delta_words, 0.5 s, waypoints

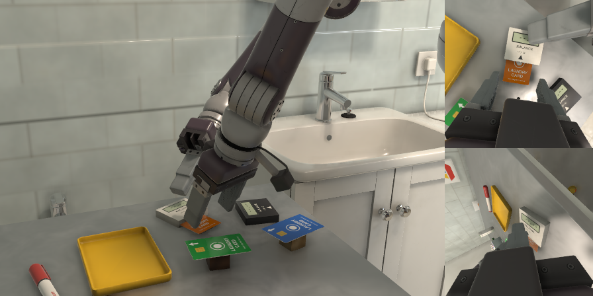R -70 369 837, -40 56 -73, 26 83 49, 0. L -16 379 769, -29 91 28, 68 -1 73, 70. Camera 1296, 0 33 94, 100 -1 0

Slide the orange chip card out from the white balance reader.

R left 8 down 19 near 10 tipaway 0 L left 14 down 18 away 8 tipaway 0
